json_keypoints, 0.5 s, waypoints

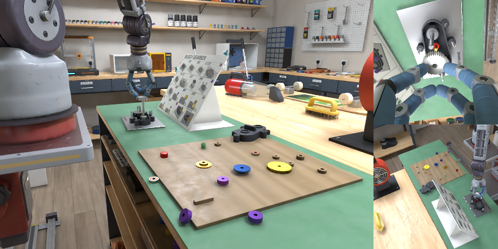R 554 468 128, 7 24 -97, -97 26 -1, 22, tips 18 -18 147, 18 19 147, -18 6 143, -18 -6 143. Base. Camera 288 -566 289, 39 88 -27, 91 -41 0
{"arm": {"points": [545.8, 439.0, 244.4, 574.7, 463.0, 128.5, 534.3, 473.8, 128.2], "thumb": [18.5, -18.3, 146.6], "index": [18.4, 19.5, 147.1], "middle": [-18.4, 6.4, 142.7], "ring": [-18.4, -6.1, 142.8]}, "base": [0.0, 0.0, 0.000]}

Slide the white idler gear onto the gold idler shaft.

{"arm": {"points": [545.3, 439.2, 200.4, 566.8, 465.9, 84.6, 540.7, 472.9, 84.5], "thumb": [18.5, -10.8, 144.1], "index": [18.4, 8.0, 143.1], "middle": [-18.4, 7.9, 143.2], "ring": [-18.4, -7.6, 143.3]}, "base": [-0.1, 0.0, 0.000]}
